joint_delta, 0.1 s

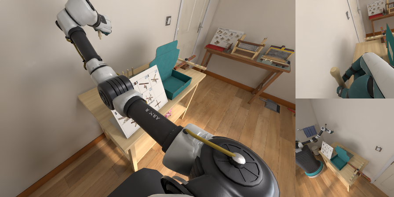R joints 83 -4 48 -41 -77 102, 764 -293 472, 83 2 -56, 3 -100 0, 2, tips 15 35 124, 16 58 125, 6 45 62, -10 43 56, -22 42 51. Torso joints 319. Base. Head -40 42. Camera 82 -59 622, 53 -47 -70, -64 -77 3

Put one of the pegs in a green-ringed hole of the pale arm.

R500501499502501500498t503514496i502486495m500500500r500500500l501499501 B500498500 E500500
